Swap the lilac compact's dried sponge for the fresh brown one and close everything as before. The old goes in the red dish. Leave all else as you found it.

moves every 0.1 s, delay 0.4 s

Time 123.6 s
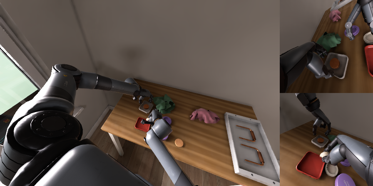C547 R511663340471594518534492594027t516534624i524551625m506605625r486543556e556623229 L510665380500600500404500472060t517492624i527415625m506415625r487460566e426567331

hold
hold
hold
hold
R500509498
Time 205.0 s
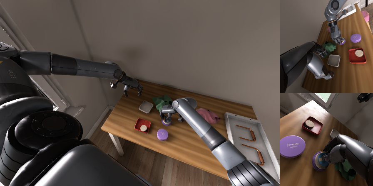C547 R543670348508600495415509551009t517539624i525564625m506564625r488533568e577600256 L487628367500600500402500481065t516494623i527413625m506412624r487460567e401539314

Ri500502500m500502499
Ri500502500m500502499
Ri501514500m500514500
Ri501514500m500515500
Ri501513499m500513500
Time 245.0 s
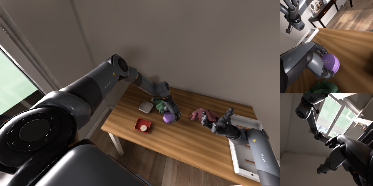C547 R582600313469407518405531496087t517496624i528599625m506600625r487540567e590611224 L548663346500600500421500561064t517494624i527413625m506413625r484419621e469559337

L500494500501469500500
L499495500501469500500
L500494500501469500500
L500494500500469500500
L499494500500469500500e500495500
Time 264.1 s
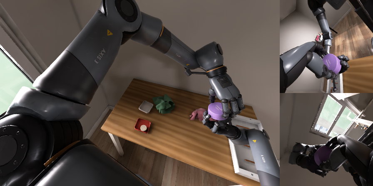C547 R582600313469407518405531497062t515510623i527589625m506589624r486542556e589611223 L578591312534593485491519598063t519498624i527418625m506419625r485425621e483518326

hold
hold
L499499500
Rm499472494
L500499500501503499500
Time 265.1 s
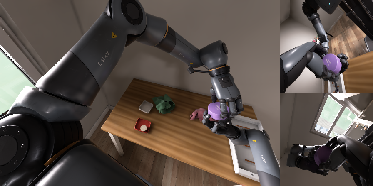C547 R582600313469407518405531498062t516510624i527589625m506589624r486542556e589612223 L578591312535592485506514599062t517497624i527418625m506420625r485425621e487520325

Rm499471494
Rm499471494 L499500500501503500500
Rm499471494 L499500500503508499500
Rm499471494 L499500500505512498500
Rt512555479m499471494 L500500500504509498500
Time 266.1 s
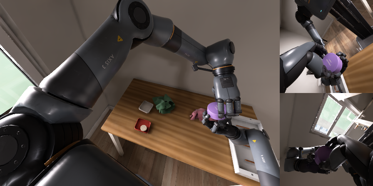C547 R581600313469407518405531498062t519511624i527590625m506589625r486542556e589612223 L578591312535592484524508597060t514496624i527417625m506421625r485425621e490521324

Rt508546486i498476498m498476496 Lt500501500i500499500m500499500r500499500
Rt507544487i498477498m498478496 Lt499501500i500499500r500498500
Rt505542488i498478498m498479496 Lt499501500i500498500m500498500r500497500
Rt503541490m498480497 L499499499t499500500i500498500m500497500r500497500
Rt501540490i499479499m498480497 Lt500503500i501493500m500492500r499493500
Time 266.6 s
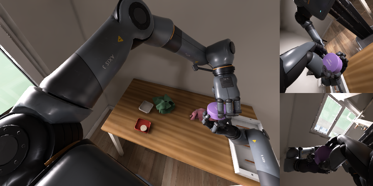C547 R581600313469407518405531497063t520511624i528590625m506589625r486542556e589611223 L578591312535592484525507597062t515497624i527417625m506421625r485425621e491521324

Ri499479499m498481497 Lt501510499i501487500m500482500r498483500
Rt500539490i499480499m498481497 Lt502511498r498481500
Ri499480499m499481497 Lt502507499r499485500
Rt500539491i499480499m499481497 L500500500500499500500t502500501
Rt500538491i499480499m499481497 L500500500498494501500t501496501r500497500
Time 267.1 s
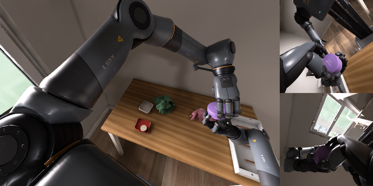C547 R582600312469407518405531496063t523510624i528590624m506589624r486542556e589611224 L578591312535592484526507596073t514503624i527411625m506415625r484419621e491521324

Ri499480499m499481497 L500500500496489502500t500494501
Ri499480499m499481497 L500500500494482503500
Ri499481499m499481497 L500500500492476505500
Ri500481499m499481497 L500499500490469506500e478492507
Rt501538491i500481499m499481497 L500499501488464506500
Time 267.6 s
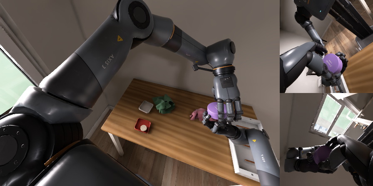C547 R582600313469407518405531496063t520510624i528590624m506589625r486542556e589611224 L578591312535592484521509597091t517509623i528402625m506401625r483401621e489520324

Ri500481499m499481497 L500500501487462507500
Ri500481499m499481497 L500500500487463507500e473492505
Ri500481499m499480497 L500499500490469505500
Ri500481499m499480497 L500499500492476504500
Ri500481499m499480497 L500500500495483503500
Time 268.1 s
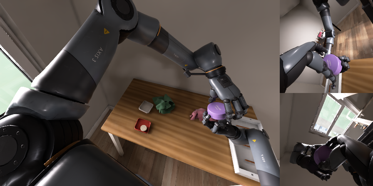C547 R582600313469407518405531496063t519510624i528590624m506590624r486542556e589611224 L578591312533593487466525591087t516505624i528402625m506401625r483401621e477517328

Ri500481499m499480497 L500501500497489502500
Ri500481499m499480497
Ri500481499m499480497 L500500500499499500500
Ri500481499m499480497
Ri500481499m499480497
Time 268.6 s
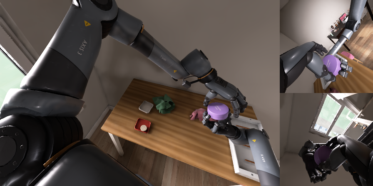C547 R582600313469407518405531496063t517510624i527590624m506590624r486542556e589611224 L579591312531594487427532560088t516505623i528402625m506401625r483401621e468515330

Rt504544488i499477499m499477496 Lt501496500i500503500m500502500r500502500
Rt505553481i499472497m499472494 Lt501494500i500505500m500505500r500504500
Rt505554480i499471497m499471494
Ri499471497m499471494 Lt500500501i500504500m500505500r500504500
Rt507554480i499471497m499471494 Li500504500m500505500r500504500
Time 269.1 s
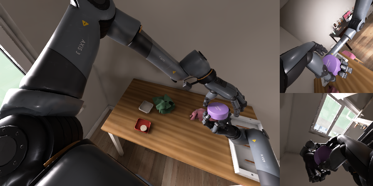C547 R582600313469407518405531496063t517510624i527590624m506590624r486542556e589611224 L579591312531594487425532558087t516505623i528402625m506401625r483401621e468515330

Lt500501500i500505500m500505500r500504500
Lt500501500i500504500m500505500r500504500
Lt500501500i500505500m500505500r500504500
Li500505500m500505500r500504500
Li500505500m500505500r500505500
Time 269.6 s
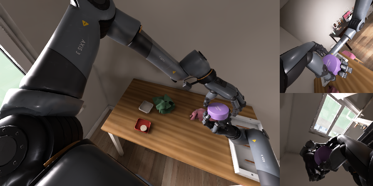C547 R582600313469407518405531496062t516511623i527589625m506590625r486542556e589611224 L579591312531594487425533558078t517504624i528410625m506409625r483408621e468515330

Lt500501500i500505500m500505500r500505500
Li500505500m500505500r500505500
Li500505500m500505500r500505500
Li500505500m500505500r500505500
Li500499500m500505500r500505500
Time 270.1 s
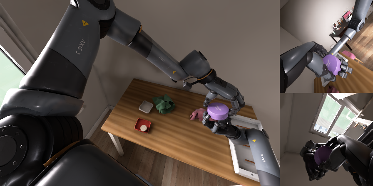C547 R582600313469407518405531496062t516511623i527589624m506590625r486542556e589611224 L579591312531594487425532558072t516505624i527417625m506416625r484414621e468515330

Lt500490502i500505499m500503499r501507500
Lt501467502i499517497m500508498
Lt503446495i498528493m500514495
Rt509554480i498471497m499470493 Lt504441492i498530492m500517495
Lt505443491i497531492r500501500
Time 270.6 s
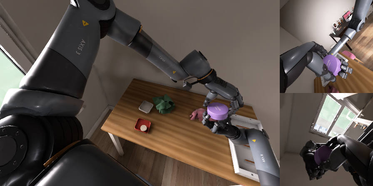C547 R582600313469407518405531496062t516511623i527590624m506590625r486542556e589611224 L579591312531594487425533558068t516505624i527420625m506421625r485422621e468515330

L500499499501501499500i497532491m500518495
L500499499503507498500
L500499499504514497500
L500500499505517497500
L500500499505517497500
L500500499504511498500
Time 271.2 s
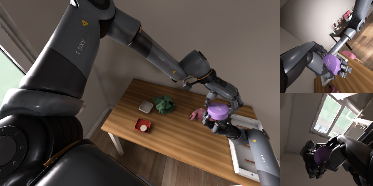C547 R582600313469407518405531496062t516511624i527589624m506590625r486542556e589611223 L578591312531594487426532559063t515500625i527420625m506421625r485426621e468515330

Rt515554480i498472497m499469493 L499500499502505499500t498445491
hold
hold
Rt517554480i498471497m499469493 L499500500501505499500t496445490
Ri498471497m499469493 L500500500502508498500
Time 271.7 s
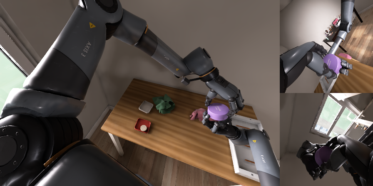C547 R582600313469407519405531498062t511511623i527589625m506591625r486542556e589612223 L579591312532594487442530576063t522500625i527419625m506421625r485426621e472516329

Ri498471497m499469493 L500500499502509498500t494446490
Rt518554479i498471497m499469493 L500500499502508498500
Ri498471497m499469493 L499500499502506499500
Rt519555479m498469493 Lt492446490
Rm498469493
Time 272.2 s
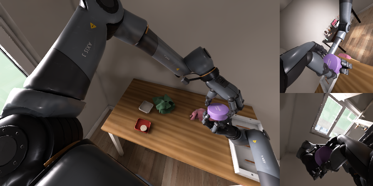C547 R582600313469407518405532499062t511511623i527589625m506591625r486542556e589612223 L579591312532594487446530579063t522500625i527419625m506421625r485426621e473517329

Rm498469493
Rm498469493 L499499500501503499500t491446490
Rt517555479m498469493 L499499499499498500500
Rm498469493 L499499499497493502500
Rm498470493 L498499499498496501500
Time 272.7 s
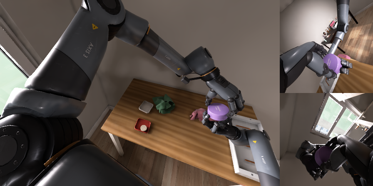C547 R582600313469407518405532499062t512511623i527589625m506591625r486542556e589612222 L579591312532594487448529580063t522500625i527419625m506421625r485426621e474517329

Rm498470493 L499499499
Rm498470493
Rm498470493 L500500499501503500500
Rm498470493
Rt511543488i498477498m498477495 Lt499450493i498530493m500516496
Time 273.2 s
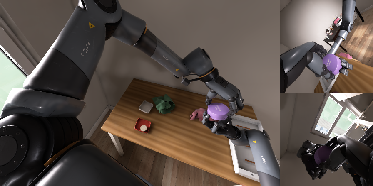C547 R582600312469407518405532499063t517511624i527590625m506590625r486542556e589612223 L579591312532594487439531573062t514499625i527419625m506421625r485426621e472516330

Rt504515498i499492500m499492499 Lt498458496i498526495m500514497
Rt500499500i500501500m500501500 L499499499t498465498i499523496m500512497
Ri500501500 Lt497469499i499521496m500512497
R500499500499497501500t501499500i500502500m500501500 Lt499472499i499522496m500511497
Rt501499500i500502500m500502500 Lt504475500i499521496
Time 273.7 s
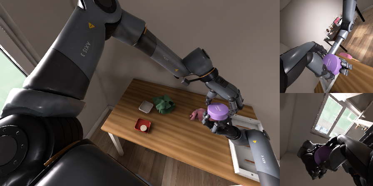C547 R582600312469407518405531499063t517511624i527590625m506590625r486542556e589612223 L579591312532594487439531573062t514499625i527419625m506421625r485426621e472516329

Rt501496499i501505500m500505500r500499502 Lt506476501i499519497
Rt501488499i501512500m500510500r500499505 Lt507475501i499517497m500510498
Rt500484499m500513500r500499505 Lt507475502m500509499
Rt500484499i501509498r500499505 Lt506476502m500508499
Ri500503499r500499505
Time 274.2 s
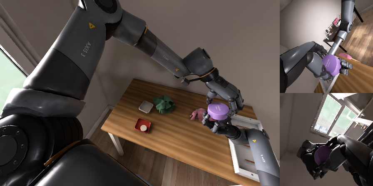C547 R582600313469407518405530496070t517507623i528593625m506594625r486542556e589611224 L578591312532594487441530575063t509500624i527421625m506421624r485426621e472516329

Rt500496500r500499505
Lt504476501i499516497m500507498
hold
L499498500
Ri500498501m500499500 L497491501i499516498m500506499e497492497
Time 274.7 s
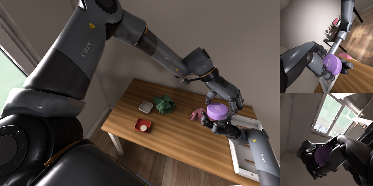C547 R582600313469407518405530495096t517488622i529604624m506607625r487540564e589611224 L579591312532594487441530575064t514502624i527420625m506422625r485426621e472516329

Rm500498500 L492484504500499500500e492487496
L482486509499496501500e480488498
L471494514499492502500e470491500
R499500500 L462505520499488503500e462494501
L457513522498485503500
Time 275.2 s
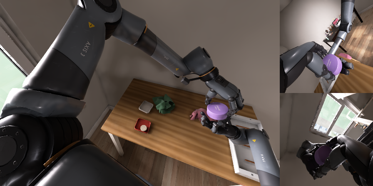C547 R582600313469407518405530495096t517488622i529606624m506607625r487540566e589611224 L578589312532594487441530575064t515502624i527420625m506422625r485426621e470514328

L455518522498484504500e453508503
L455520522498484504500t504477501e452515502
L457520522498484504500e453518500
L457522522498484505500e456520498
L458524522499484505500e459520495
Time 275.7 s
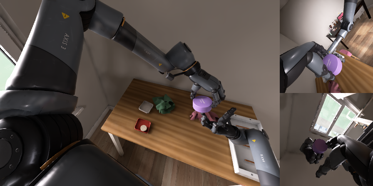C547 R582600313469407518405530495096t517489622i529605624m506605625r487540566e589611224 L560590322530595491426529561064t515501624i527420625m506422625r485426621e449513329

L459526522499484504500e462519492
L460527522498484504500e466519491
L461528521498485504500e470518490
L461529521498485504500e474515489
L462530520499484504500e478513489
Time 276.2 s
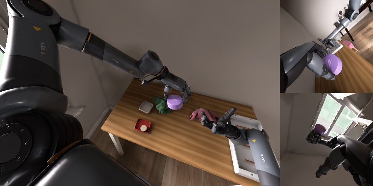C547 R582600313469407518405530495096t517489622i529605624m506605625r487540566e590611224 L537602334525597497409524535064t517501624i527420625m506422625r485426621e425523327

L461531519499484505500e480512489
L460531517498484505500
L459531515498483504500
L459531511499483504500t501477501
L458531507499484504500
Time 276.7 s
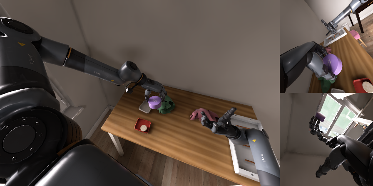C547 R582600313469407518405530495096t517489622i529605624m506605625r487540566e589611224 L515618346518598500402518505064t517501624i527420625m506422625r485426621e411532321

L460530505499484504500
L468524502499487504500
L477517499499491503500
L482513498500494502500
L482513497500494502500
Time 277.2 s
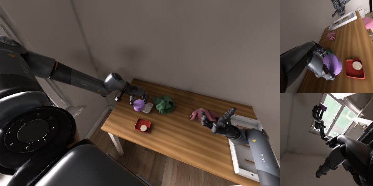C547 R582600313469407518405530495096t517489622i529605624m506605625r487540566e589611224 L493635353511599502404511474064t516501624i527420625m506422625r485426621e401537314

L482513497500493502500
L482513497499493502500
L481513497499493502500
L482513497500494501500
L482514496500494501500
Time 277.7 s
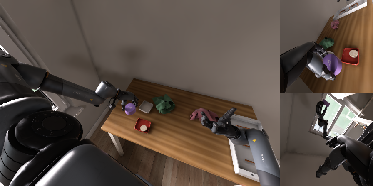C547 R582600313469407518405530495096t517489622i529605624m506605625r487540566e589611224 L481644353506600502409506459064t516501624i527420625m506422625r485426621e396541309

L481520496499492502500
L480531496499490502500
L485534497499492502500
L493529499499495502500
L500518500500497501500
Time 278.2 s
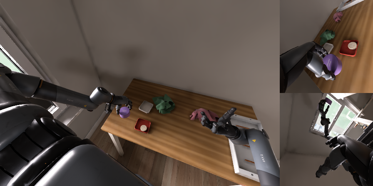C547 R582600313469407518405530495096t517489622i529605624m506605625r487540566e589611224 L471652351503600501415503447064t516501624i527420625m506422625r485426621e392546304

L501508499
hold
hold
hold
hold
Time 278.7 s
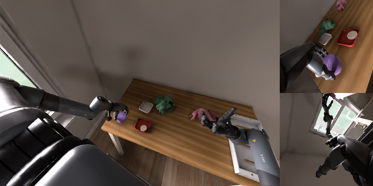C547 R582600312469407518405530495096t517489622i529605624m506605625r487540566e590611224 L466666350500600500422500438064t516501624i527420625m506422625r485426621e391557303

L501504505500500501500
L502508509500500502500
L502509507
L501509503
L500508500
